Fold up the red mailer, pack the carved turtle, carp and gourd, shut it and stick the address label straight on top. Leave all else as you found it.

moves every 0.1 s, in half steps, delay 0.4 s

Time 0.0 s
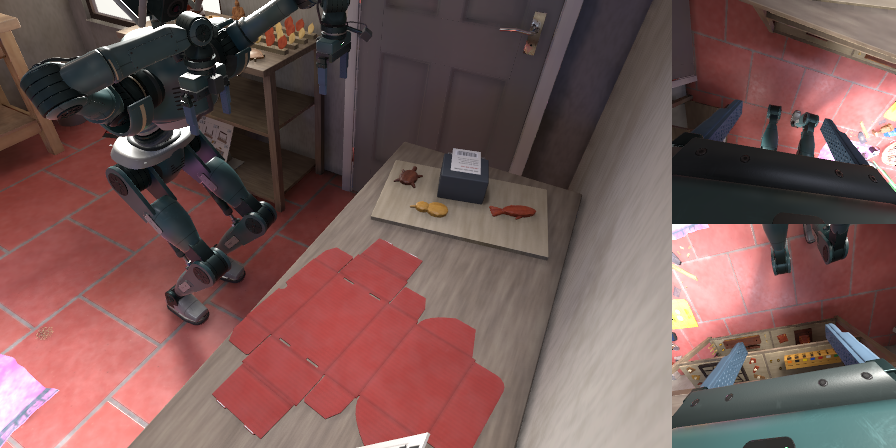C541 R427629492500600500544499590110e373587440 L501626541500600500456501410110e477583611

hold
B501499500
B502496500
B504493499
B506489499
B509485499
B511482498
B513479498
B515476498
B516473498
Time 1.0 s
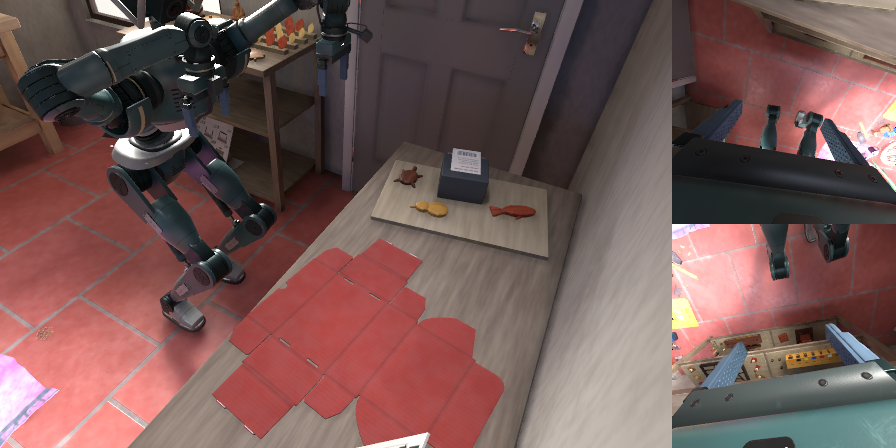C541 R427629487500600500544500590110e373587434 L501626535500600500456500410110e477583606

B517471497
B519468497
B520466497
B521464497
B522463496
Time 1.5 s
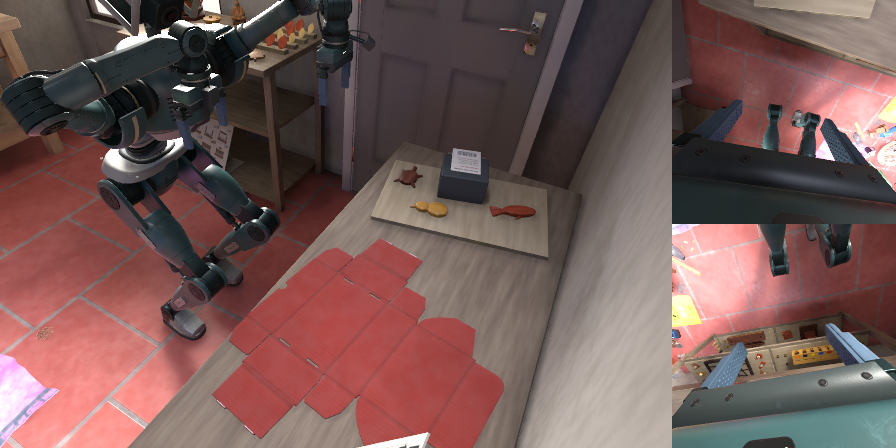C541 R428629473500600500545500589110e373587419 L502626520500600500455501411110e479583589

B523462496
B523461496
B524460497
B524461497
B523461497
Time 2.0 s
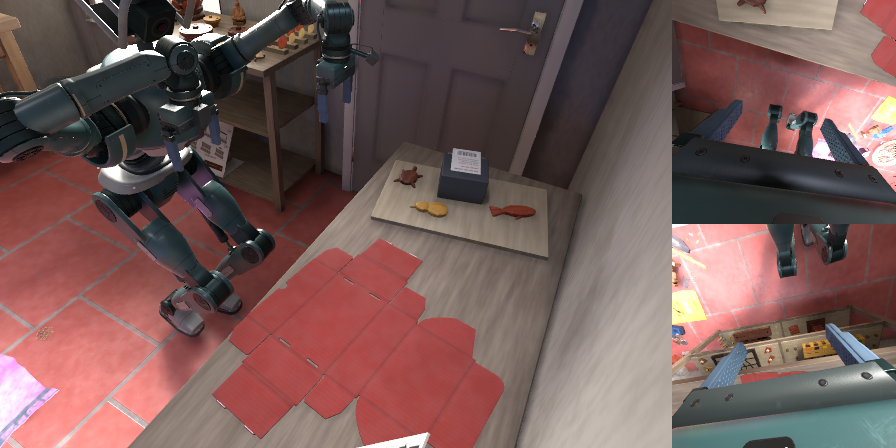C541 R428629447500600500546500589110e373587396 L503626494500600500454501411110e481583565

B523462496
B522462496
B521464496
B520466497
B520468497
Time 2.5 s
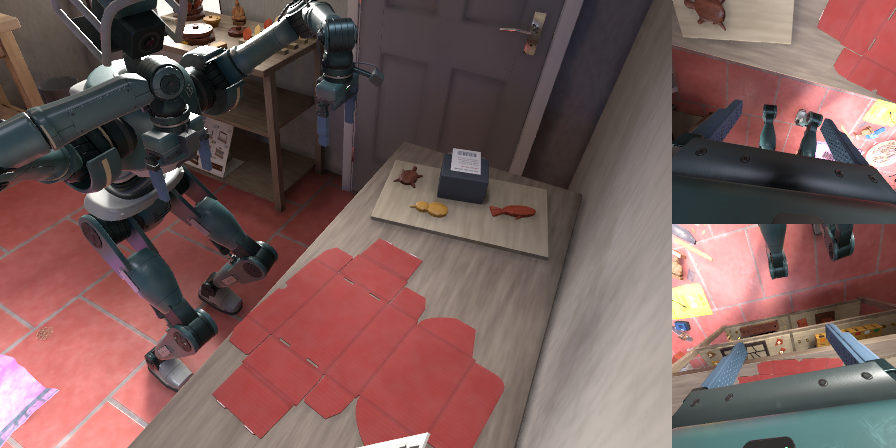C541 R428629425500600500547500588110e373587372 L504626471500600500453501412110e483583539

B518470498
B517472498
B515475498
B513478498
B511481498
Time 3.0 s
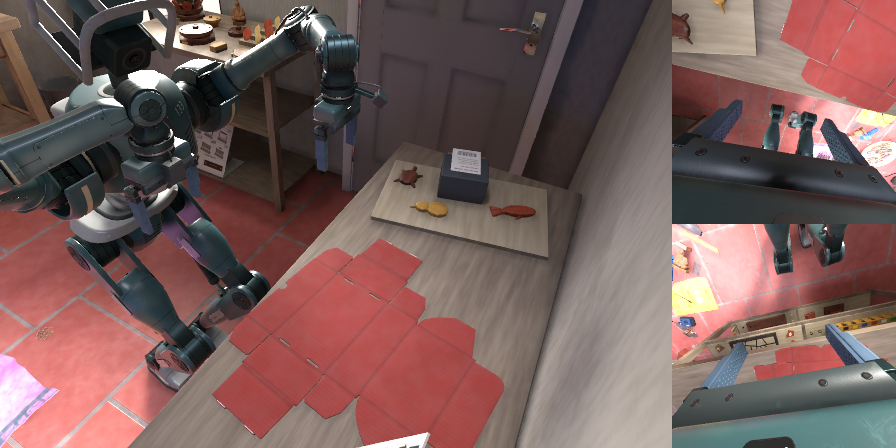C541 R428629400500600500548499588110e372587351 L504626445500600501452501412110e484583517

B509484498
B507488499
B505492499
B503495500
hold
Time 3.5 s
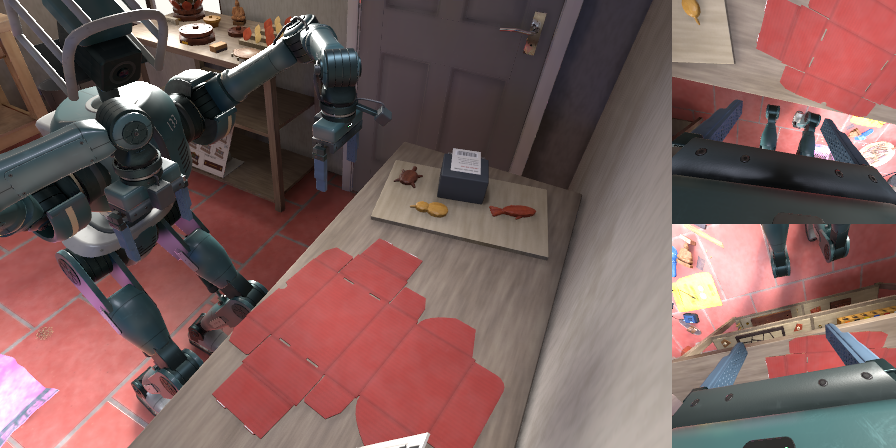C541 R428629387500600500549499587110e372587337 L504626431500600501451501413110e485583503

hold
hold
hold
hold
R500496500 L500496500
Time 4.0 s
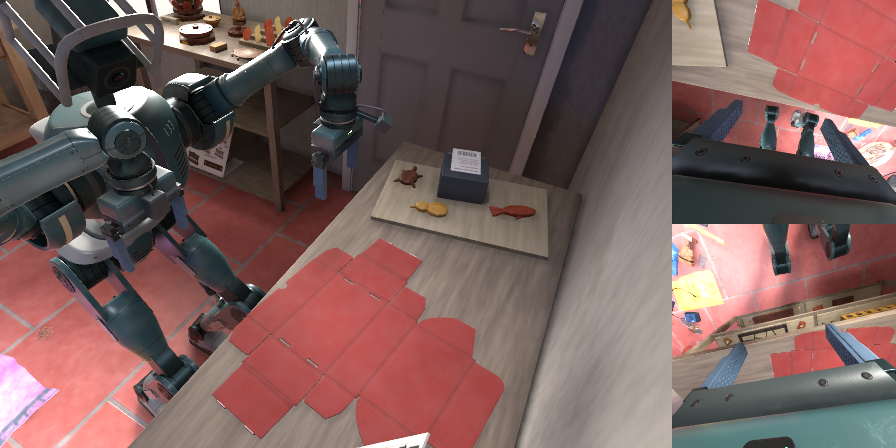C541 R428629384500600500549499587110e372587335 L504626428501600500451501413110e485583500

R500484500e500486500 L500484500e500484500
R500470500e500468500 L500470500e500468500
R500460500e500458500 L500460500e500458500
R500464500e500462500 L500464500e502462500
R500476500e500474500 L500476500e502476500
R500492500 L500492500e500490500
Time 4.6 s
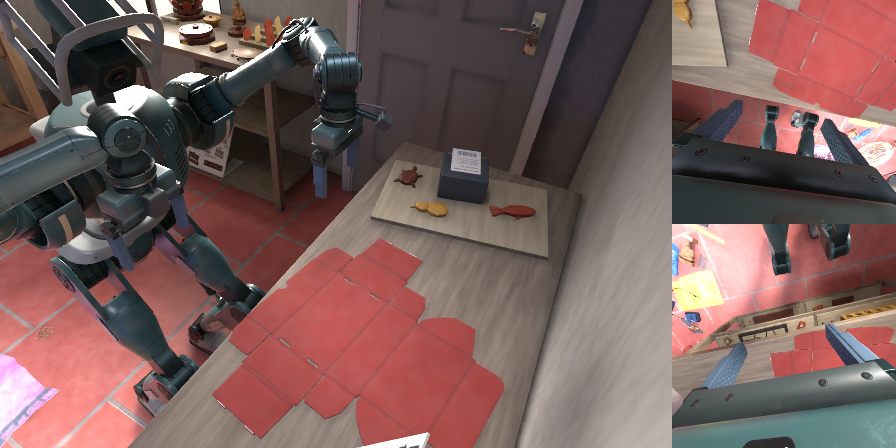C541 R428625384500600500549499587110e372583335 L504623428501600500451501413110e485580500

hold
hold
hold
R532522473497500495460 L527526492497500495460
R564546444496500493460 L555552485496500493460
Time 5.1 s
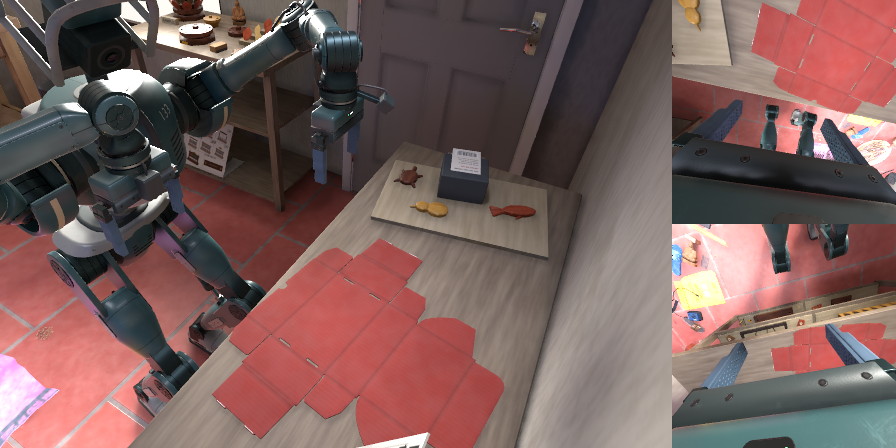C541 R428620384500600500549500587110e372578335 L504618428500600500451501413110e485574500

R579556431496500491460e522532487 L569564480494500490460
R577554433494500490460e521524491 L566562482494500490460
R574552434493500488460e522524493 L564560483492500490460
R577556433493500488460e526526494 L566562482492500490460
R577554433492500490460e528526495 L566562482495500488460
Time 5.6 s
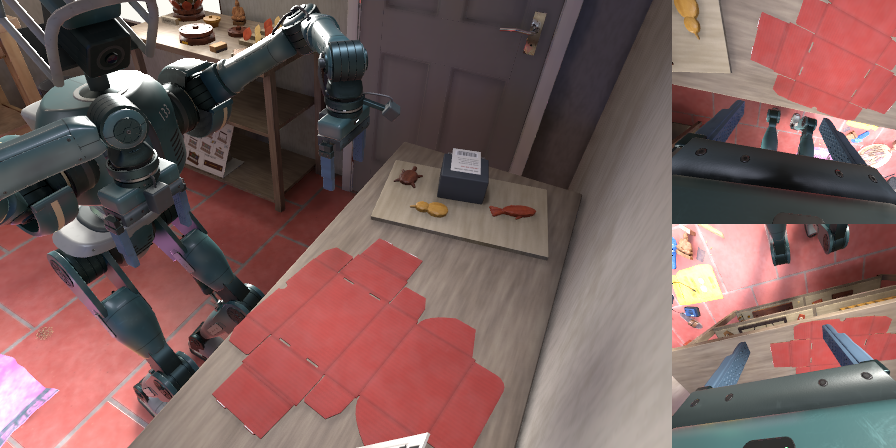C541 R437627376504600499549499587093e375583333 L512625426504600498451501413096e488579498

R576554435492500490460e532526498 L565560481495500488460
R576554435495500488460e533526500 L566560484494500490460
R579554433495500488460 L566562482492500490460
R577552433493500488465 L565560481493500488463
R576554435492500490500 L562562483495500488500
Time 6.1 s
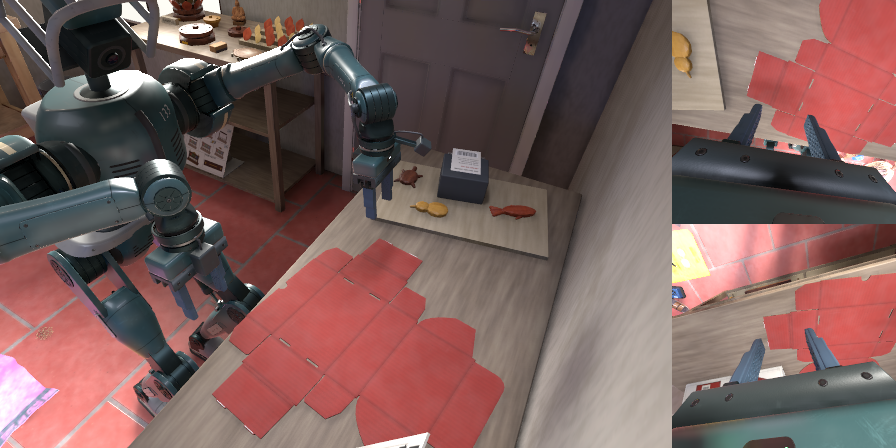C541 R459642357514599492549500587044e382589331 L531643421514599492451501413046e491588493

R574558436494500490500 L557566485494500490500
R568566441495500488500 L550572488492500490500
R547582460493500488500 L531578491493500488500
R526590478493500488500e515534500 L514578495494500490500
R512560493e506520500 L504550499
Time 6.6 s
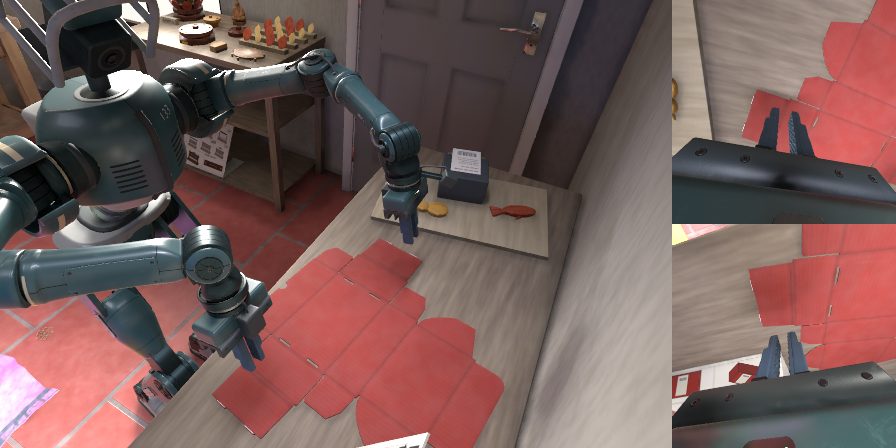C541 R480657339523597487549500587000e393598332 L548660417523596487451500413001e494600486

R504520499 L502516499499500498500
hold
hold
hold
R504516499 L500518502
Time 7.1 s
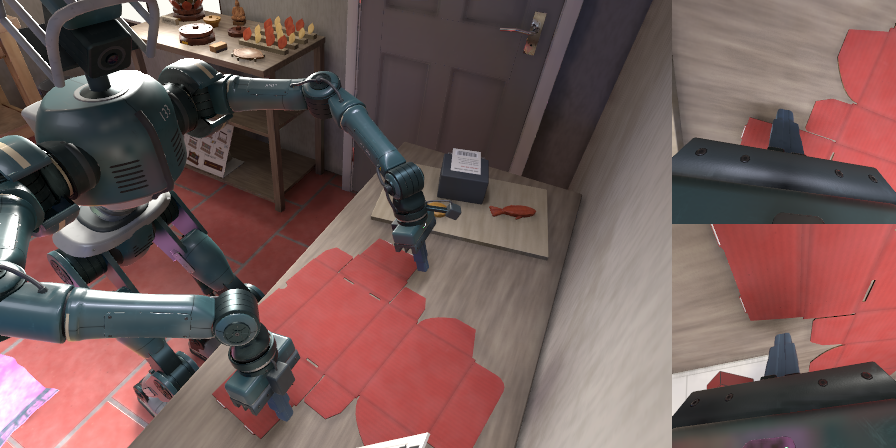C541 R487673333529594483550500587000e397606333 L553675415529594483450500413000e495608486

R508530500 L500534502
R506534501 L500538502
R499524504 L498526501
R490512508 L490512508
R483506512 L480506516e503484521
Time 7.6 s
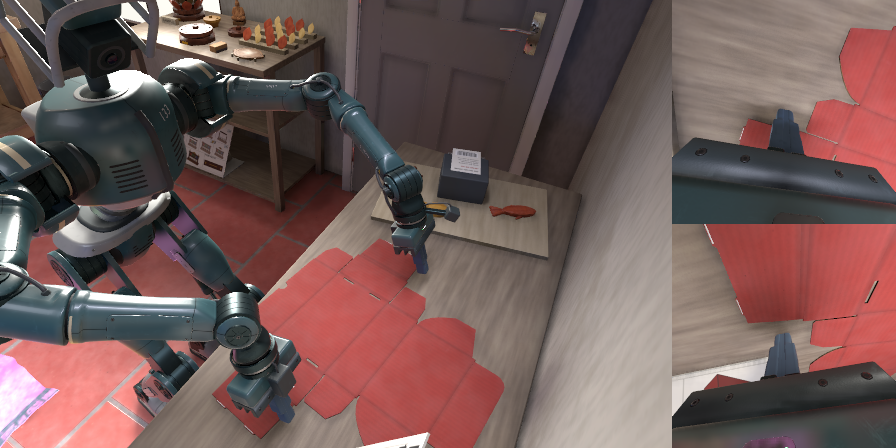C541 R488677333530594483550500587000e399607333 L553679416530594483450500413000e495609485

R473502518 L460506527
R466502522 L444506535
R464502522 L438506540
R464502522 L439506538
R466502522 L438506540
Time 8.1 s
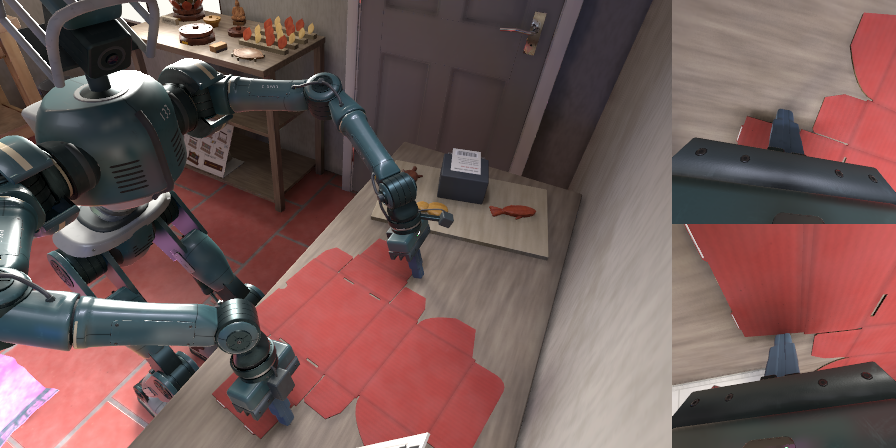C541 R484680336530594483550500587000e397608332 L547681419531593482450500413000e496607490

R466502520 L436506540
R464502520 L436506540
R464502520 L436506540e494484542
R464502520500500500500 L436506540e494492540
R468502521 L441506539e495508544
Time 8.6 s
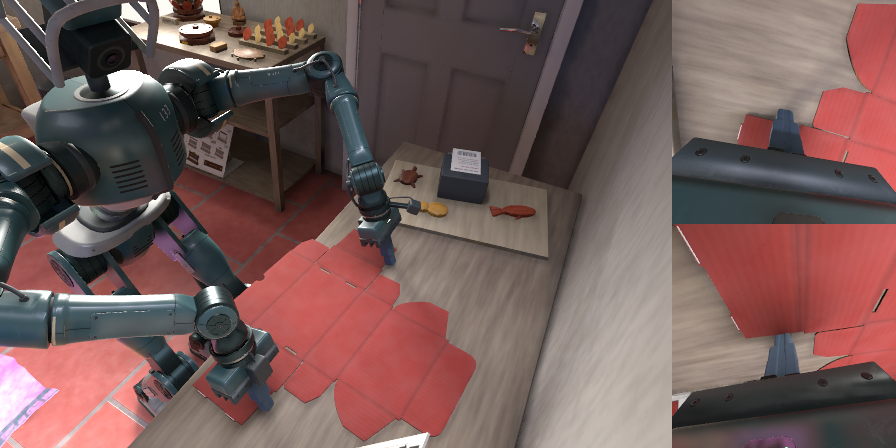C541 R475680341530594483550500587000e390607329 L532681429531593482450500413000e496601504

R480502514 L463506526e498516532
Le500508508
hold
R500502500
hold
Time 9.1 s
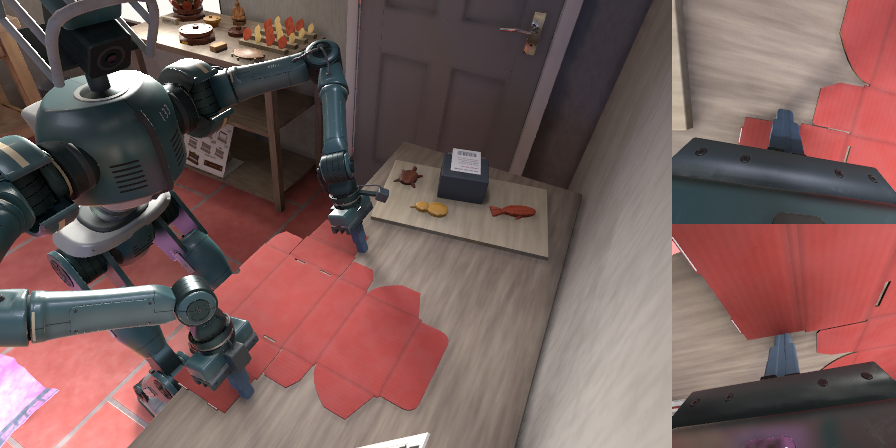C541 R467680346531594483550500587000e384606327 L519681437531593482450500413000e494601515

hold
R504478499514510503500 L479472495499500504500
R511456497527522507500 L454444484497502505500
R513450497539530508500 L428448476495504505500
R512464503548536508500 L404480472497504505500
R514474503551540509500 L392496469497504505500
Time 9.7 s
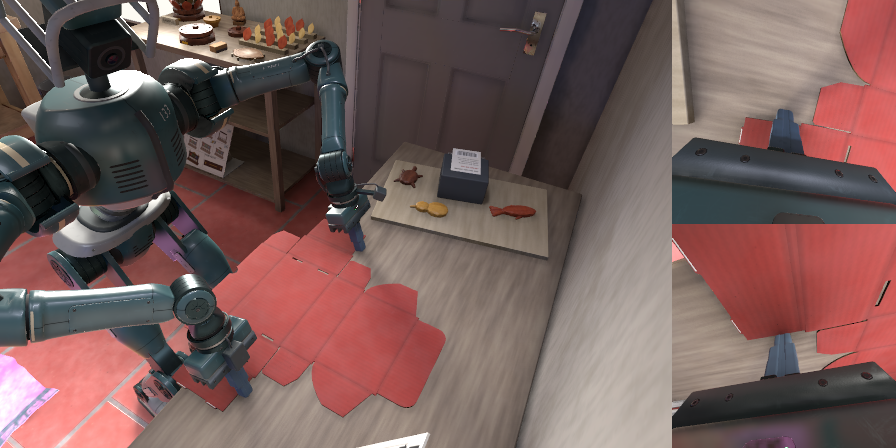C541 R467679346529595486552497585000e384606327 L517680436529594482450499413000e494600516

R516474502551540511500 L390498468495502505500
R520474503549538510500e514510503 L390498470494502507500e501486453
R524478502549538508500e516512504 L390500470494504507500e501486447
R529482501549540508500 L390500470495504505500e501488440
R531484500549540508500 L396504472495504505500
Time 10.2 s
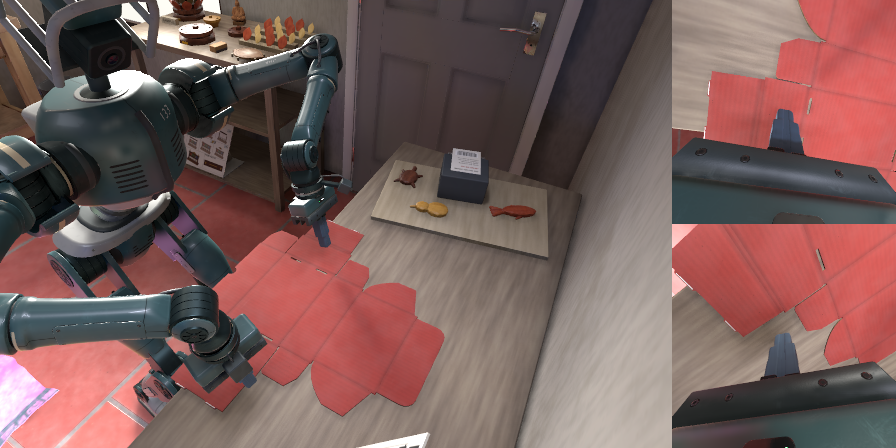C541 R471668346521596519577472557000e385607327 L493673429525594477448493415000e494595511

R533486500549538510500 L411528476494504507500
R535488501551538511500 L433552481494502507500
R535490499549540508500 L463552491
R536490497549540508500 L488536497
R536492495549538508500 L500526500
